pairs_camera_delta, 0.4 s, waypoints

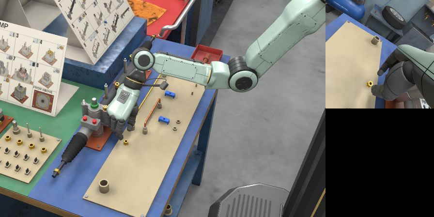R -130 80 1476, -5 73 68, -56 54 -63, 16, tips 19 31 149, 20 81 150, 8 52 89, -14 48 80. Camera 2034, 5 -73 -68

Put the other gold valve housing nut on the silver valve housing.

position x=-1 y=+17 z=+16 rotation rx=+0.1 ry=-0.1 rz=+0.2 grip=-1 thumb thumb_x=+0 thumb_y=+0 thumb_z=+0 index index_x=+0 index_y=-1 index_z=+0 middle middle_x=+0 middle_y=+0 middle_z=+0 ring ring_x=+0 ring_y=+0 ring_z=+0
